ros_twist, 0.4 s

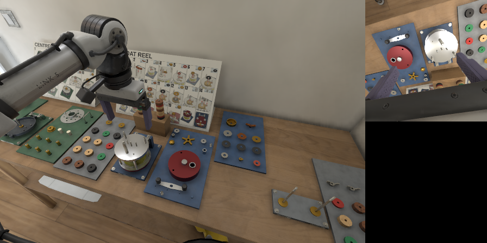R 548 281 270, 0 0 -100, 0 100 0, 110. Base. Head 18 43. Camera 250 25 602, 70 23 -68, 31 -95 0

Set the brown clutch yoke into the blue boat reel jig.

twist: {linear: {x: 0.000, y: 0.000, z: 0.000}, angular: {x: 0.00, y: 0.00, z: 0.00}}
gripper: {position: 0.110}
cmd_vel: {linear: {x: 0.066, y: -0.072}, angular: {z: 0.037}}
head: {pan: 0.00, tilt: 0.00}
